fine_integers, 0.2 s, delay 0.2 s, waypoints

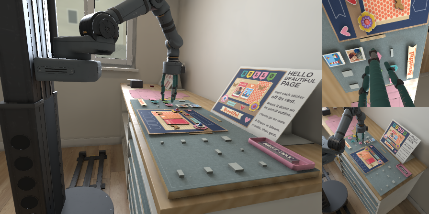R 520 107 64, 0 0 -100, -85 -53 0, 62. Base. Camera 220 -791 251, 26 93 -25, 97 -25 7
52027,10700,6416,27488,-15181,18,6180,0,0,0

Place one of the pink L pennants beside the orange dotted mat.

51971,10830,6016,26518,-16836,153,6184,1,15,-1
